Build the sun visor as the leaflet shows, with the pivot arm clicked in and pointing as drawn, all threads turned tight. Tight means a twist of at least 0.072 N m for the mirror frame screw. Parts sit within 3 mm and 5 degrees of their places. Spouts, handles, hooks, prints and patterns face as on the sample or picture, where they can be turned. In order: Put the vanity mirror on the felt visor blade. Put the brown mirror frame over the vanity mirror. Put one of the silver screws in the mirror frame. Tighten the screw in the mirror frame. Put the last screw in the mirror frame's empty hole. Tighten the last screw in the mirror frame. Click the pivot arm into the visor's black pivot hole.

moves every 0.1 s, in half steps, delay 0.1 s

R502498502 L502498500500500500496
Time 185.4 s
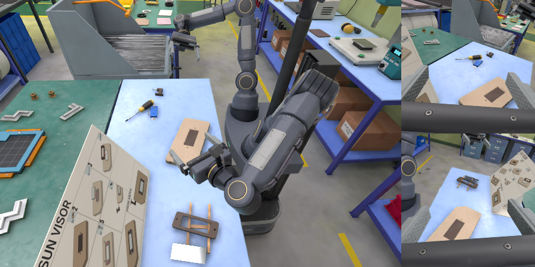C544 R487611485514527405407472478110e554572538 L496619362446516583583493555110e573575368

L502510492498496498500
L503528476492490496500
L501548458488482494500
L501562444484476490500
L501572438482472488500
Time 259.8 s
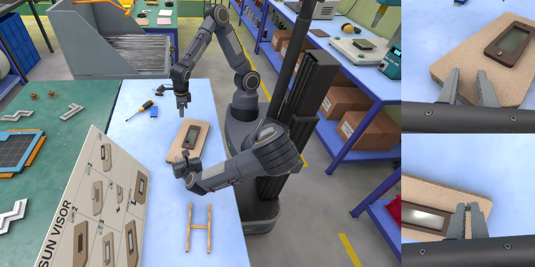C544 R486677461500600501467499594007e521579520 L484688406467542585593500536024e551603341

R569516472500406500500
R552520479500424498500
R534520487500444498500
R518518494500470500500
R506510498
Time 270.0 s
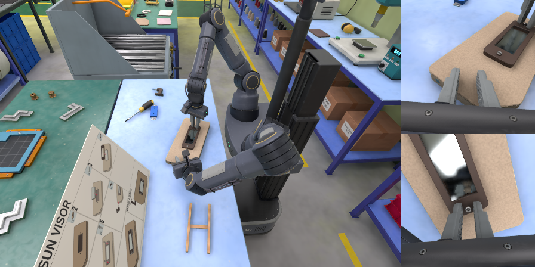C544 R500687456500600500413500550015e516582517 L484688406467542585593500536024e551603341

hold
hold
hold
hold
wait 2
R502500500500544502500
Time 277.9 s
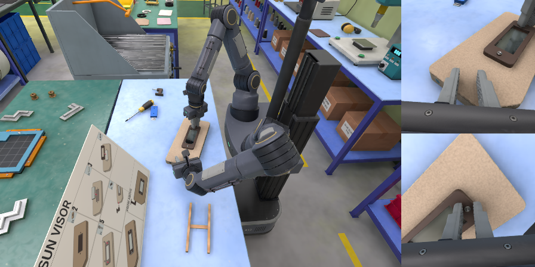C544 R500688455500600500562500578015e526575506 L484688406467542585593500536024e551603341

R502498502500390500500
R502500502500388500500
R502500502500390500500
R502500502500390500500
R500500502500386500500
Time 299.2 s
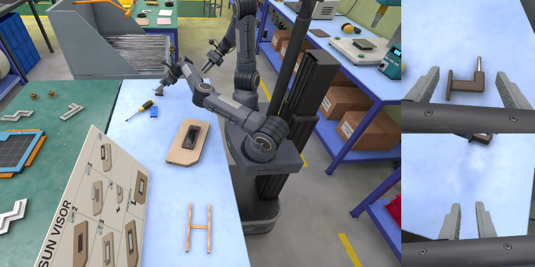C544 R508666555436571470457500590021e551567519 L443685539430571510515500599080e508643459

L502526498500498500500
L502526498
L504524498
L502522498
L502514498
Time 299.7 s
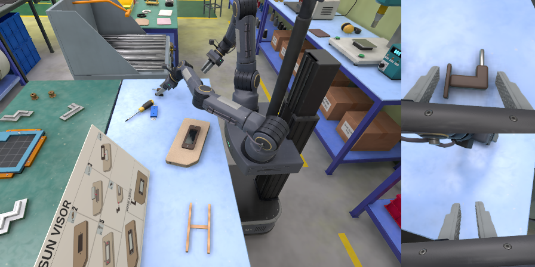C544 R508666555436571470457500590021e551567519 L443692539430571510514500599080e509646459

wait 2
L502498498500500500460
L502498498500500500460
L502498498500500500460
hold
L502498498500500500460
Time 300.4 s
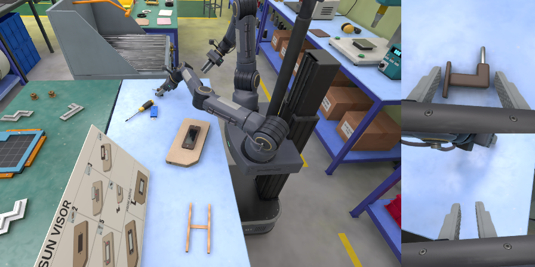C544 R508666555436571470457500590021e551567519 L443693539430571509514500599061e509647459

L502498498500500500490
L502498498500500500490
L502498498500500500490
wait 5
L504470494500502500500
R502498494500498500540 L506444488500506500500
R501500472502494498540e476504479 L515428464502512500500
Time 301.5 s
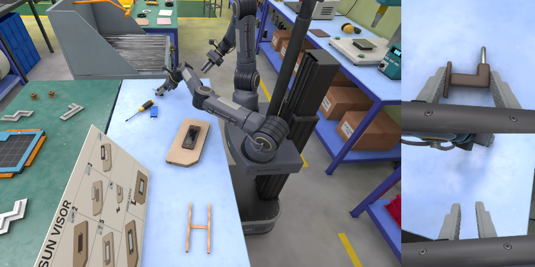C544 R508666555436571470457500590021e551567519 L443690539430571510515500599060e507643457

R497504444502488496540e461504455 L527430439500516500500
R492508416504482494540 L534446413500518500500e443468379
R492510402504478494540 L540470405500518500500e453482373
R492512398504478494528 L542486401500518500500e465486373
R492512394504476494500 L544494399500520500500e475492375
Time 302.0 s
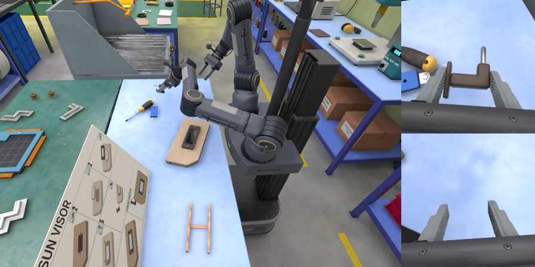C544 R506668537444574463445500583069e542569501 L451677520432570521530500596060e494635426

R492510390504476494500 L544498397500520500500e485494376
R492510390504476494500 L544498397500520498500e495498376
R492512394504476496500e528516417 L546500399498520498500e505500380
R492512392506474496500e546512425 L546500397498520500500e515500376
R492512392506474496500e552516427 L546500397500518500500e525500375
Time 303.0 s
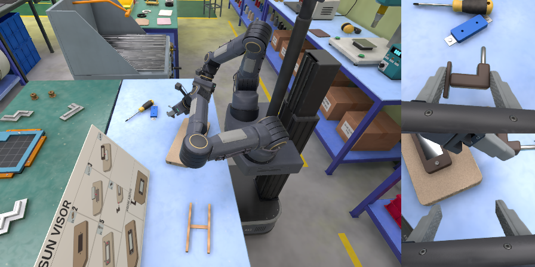C544 R501675479472583453414500551076e560581459 L474677466444571543561500579060e507635359

R488512396506476498500 L544498401500520500500e603512386
R488512396506476498500 L542498401500520500500e618508393
R490514398506476498500 L544500401500520500500e632512403
R490514406506476498500 L544500401500518500500e642518415
R492516424504480498500 L544498401500518500500e648530429
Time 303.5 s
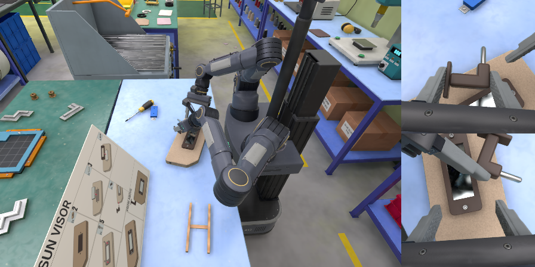C544 R498680451485587454405500530076e568589448 L485677438453571552574500567060e540638331

R493514448502488500500 L544498403500520500500e645542449
R495508474500494500500 L544498403500520498500e639560463
L544498399500520498500
R500498502 L544500401500520500500
L544502401500520500500
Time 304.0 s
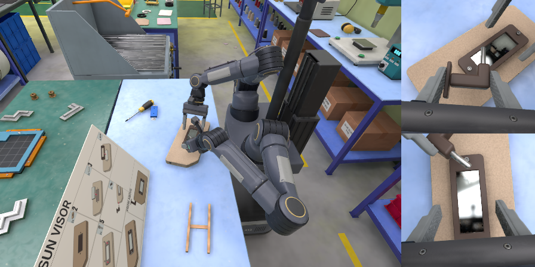C544 R497682442490588454403500522076e567592446 L497677411463571560585500553060e576652323

L542506403500520500500e584558512
L540512407500518498500
L534518425500516498500
L523522450500512500500
L511516476
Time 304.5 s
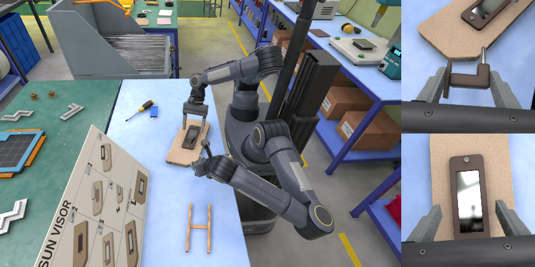C544 R497682442490588454403500522076e567592446 L507680388472570565592500539060e594663326

L504506492
hold
hold
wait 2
R500500506 L500500504
hold
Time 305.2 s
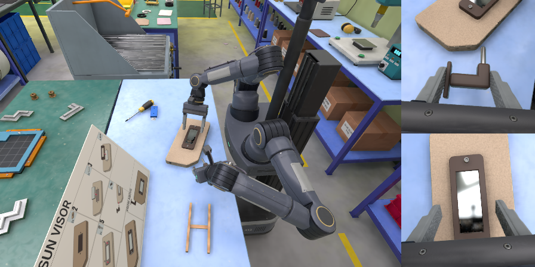C544 R497682442490588454403500522076e567592446 L508681386473571566593500538060e594664326

hold
hold
R502514502
R502528502
R500530502
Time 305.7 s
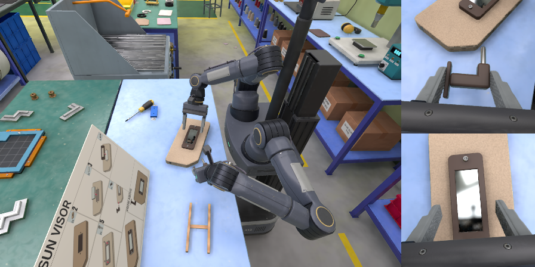C544 R497684442490588454403500522076e565593445 L507681386473571566593500538060e594664326

R500522502
R502512502
hold
hold
R502498502500500502460
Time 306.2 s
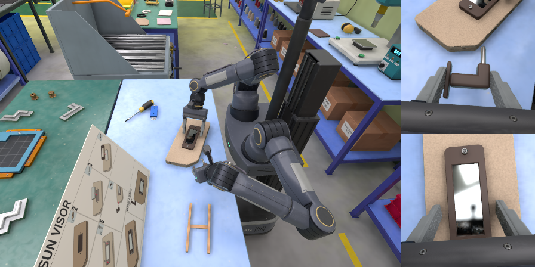C544 R497689442490588454403500522076e563594444 L507681386473571566593500538060e594664326

R502498502500500500460
R502498502500500500460
hold
R500500502500500500460
R502500502500500500460
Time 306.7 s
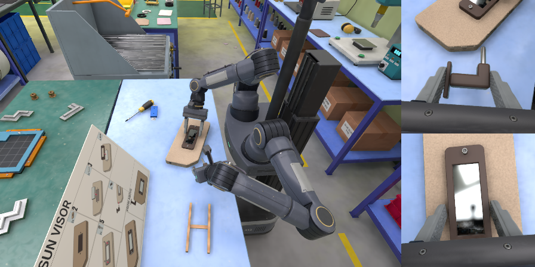C544 R497689442489588454403500522057e563594444 L507681386473571566593500538060e594664326

R500500502500500500490
R500500502500500500490
R500500502500500500490
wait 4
R502500504500492500500e494504498
R504500508500482500500e484502500
R508500512500474500500e476496503
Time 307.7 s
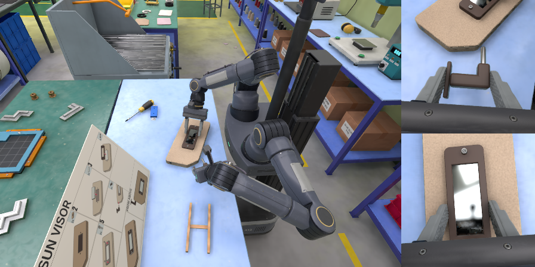C544 R497689443491588454402500519056e562594444 L507682386473571566593500538060e594664326

R510500514500468500500e470494507
R510500514500466500500e470494509
R510500516500466500500e470496509 L502502504
R510500516500466500500e470496507 L500518506
R512500516500464500500e472498507 L498536508
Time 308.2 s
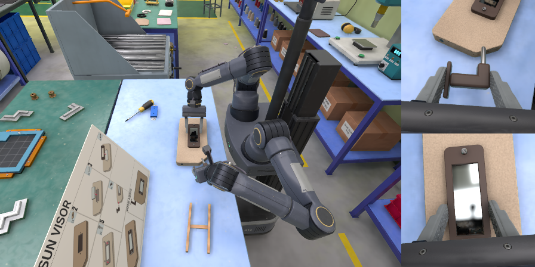C544 R499689446504588453400500491056e554593446 L507682387473571565593500538060e594665326

R510500516500466500500e474498507 L498544510
R510500516500468500500e476500507 L500542510
R508500512500474500500e482500506 L500526508
R506500510500482500500e486502504 L500512508
R504506506500488500500e488504500 L500504508
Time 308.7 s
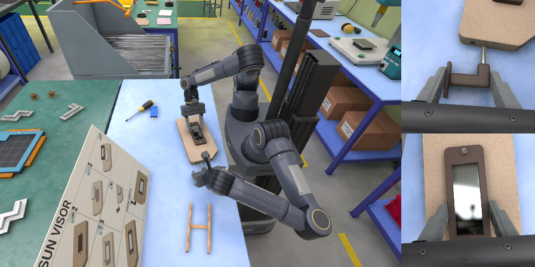C544 R501689449516588456406500465056e549592448 L507692389473571566593500538060e594670327

R502512502 L500502506
R502514502
L500500502
hold
hold
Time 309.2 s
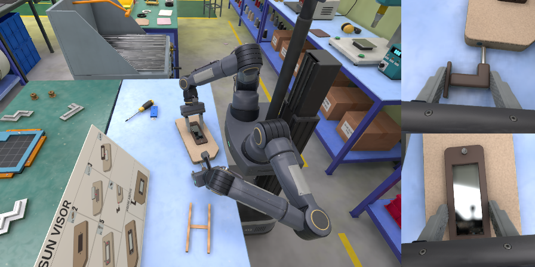C544 R501689450517588456407500463056e548592448 L506693389473571566593500538060e594670328

L494498502500504498500
L486500502500506498500
L486500504
L492500506498502500500
L496498510
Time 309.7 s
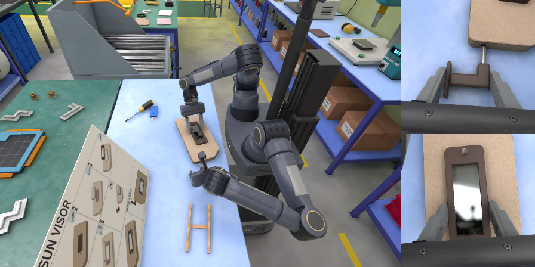C544 R501689450517588456407500463056e548592448 L504693390476571566594500535060e590670326

L496498510
L498498510
L498498510
hold
hold
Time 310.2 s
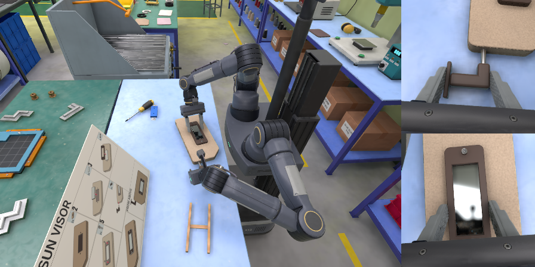C544 R501689450517588456407500463056e548592448 L503693392476571566594500534060e588669326

hold
L496500514
L491500524
L491500528
L491498524
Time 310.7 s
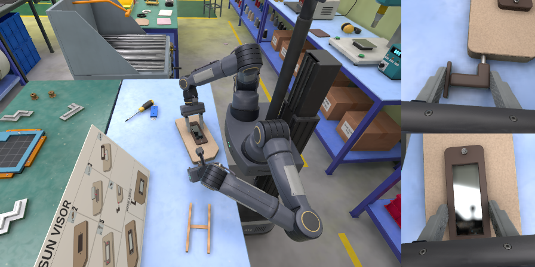C544 R501689450517588456407500463056e548592448 L502693395476571566594499535060e585669326

R504514498 L494498522e484508500
R504514496 L494500516e488510500
R506514492 L494500518
R506514490 L494500522
L493500524
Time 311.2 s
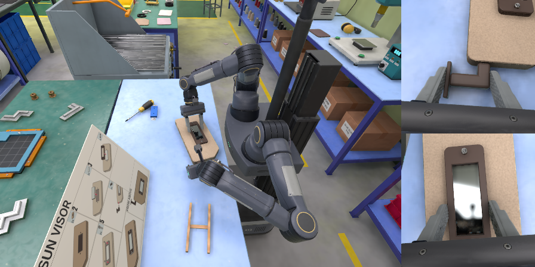C544 R501689450517589457407500463056e549592448 L501693397477572565594499534060e582669325

L494500520
R506514492 L498500514
R504514496 L500500508
R504514498 L502500500
R504514500 L504500494
R504514502 L504500494
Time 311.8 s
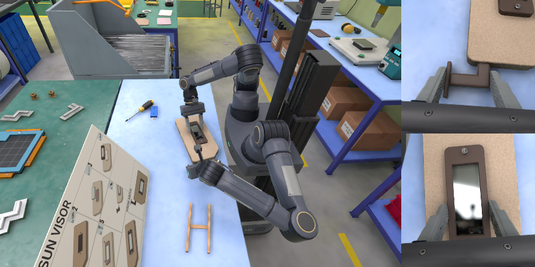C544 R501689450517588456407500463056e548592448 L501693397476572565594499535060e583669325

L504500494
hold
hold
R504508502 L502500498
R504502502502498500520 L502500502502500502519
hold
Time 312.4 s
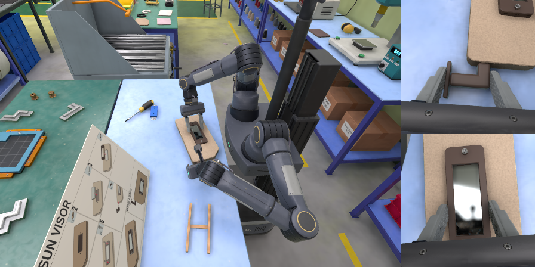C544 R501689450517588456407500463056e548592449 L501693397476572566594499535060e583669325

R504502502 L502500502
hold
hold
hold
R500496502 L502494502
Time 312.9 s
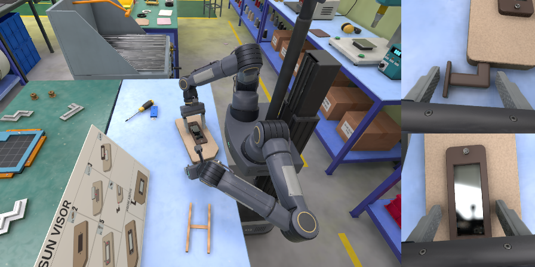C544 R501689450518588457407500462076e548592448 L501693397476571566594500535079e584670325

R500478502 L502478502
R502458504498500500534e522484508 L502458500500502500531
R504436512e532474517 L508438496
R504424522e533466527 L516424490500500500500
R507426540e527464535 L530426481
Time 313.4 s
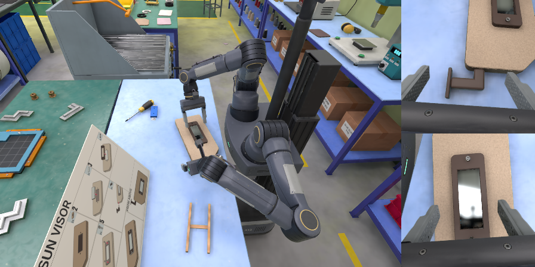C544 R501676452518588456407500462097e554586453 L503681396476571566594500534110e583663324

R509438552e519468534 L541436473
R507452548500500500500 L537450475
R505468534 L526466485
R504484518 L514484492
hold
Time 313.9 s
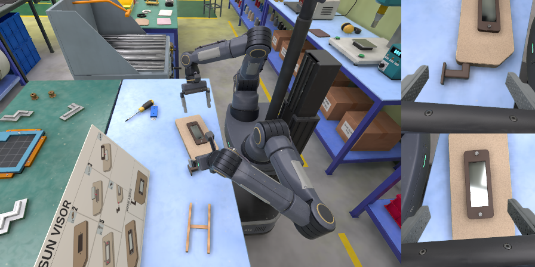C544 R502665462518588456407500462110e557581460 L510669390476571566594500534110e591658325

hold
hold
hold
hold
hold
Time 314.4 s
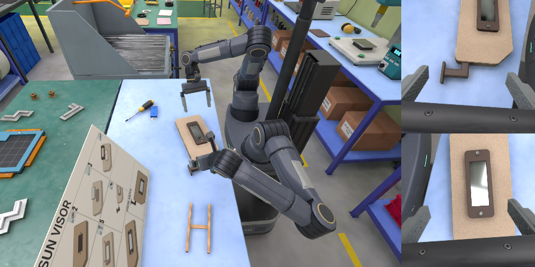C544 R502665462518588456407500462110e557581460 L510669390476571566594500534110e591658325

L502498502
hold
hold
hold
hold
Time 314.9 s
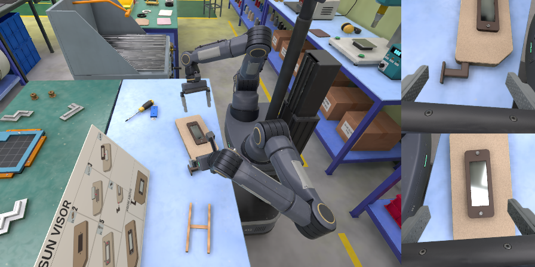C544 R502665462518588456407500462110e557581459 L510669390476571566594500534110e591658325

done
